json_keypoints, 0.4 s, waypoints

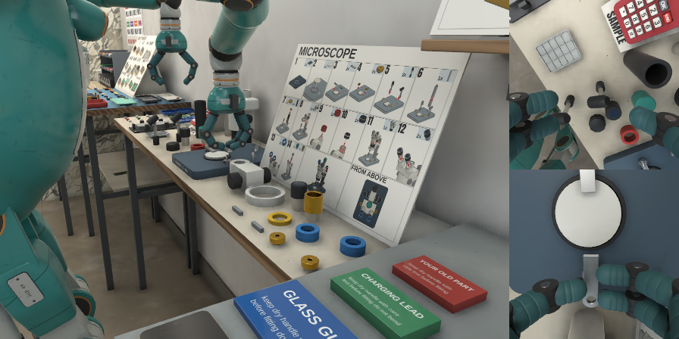R 429 -60 52, -1 1 -100, 100 1 -1, 7, tips 0 -14 130, 12 10 131, -12 10 131. L 428 295 172, 0 0 -100, 86 -51 0, 57, tips 0 38 136, 12 -37 137, -12 -37 137. Base. Camera 34 -898 305, 46 83 -31, 87 -49 0
{"right": {"points": [430.5, -61.1, 171.8, 415.8, -60.5, 51.9, 442.9, -60.3, 51.6], "thumb": [0.0, -14.3, 130.1], "index": [11.5, 9.7, 131.2], "middle": [-11.5, 10.0, 131.5]}, "left": {"points": [428.2, 295.2, 291.8, 461.3, 275.9, 171.6, 394.5, 315.1, 171.9], "thumb": [0.0, 37.9, 135.7], "index": [11.5, -36.9, 136.8], "middle": [-11.5, -36.5, 136.7]}, "base": [0.0, 0.0, 0.000]}

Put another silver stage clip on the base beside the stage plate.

{"right": {"points": [431.1, -57.9, 169.6, 420.6, -57.0, 49.7, 440.6, -55.8, 49.6], "thumb": [0.0, -9.7, 127.7], "index": [11.5, 6.8, 129.7], "middle": [-11.5, 5.7, 129.4]}, "left": {"points": [428.1, 294.8, 292.0, 461.2, 275.4, 171.9, 394.2, 314.7, 172.1], "thumb": [0.0, 37.8, 135.2], "index": [11.5, -37.2, 136.9], "middle": [-11.5, -36.8, 136.7]}}
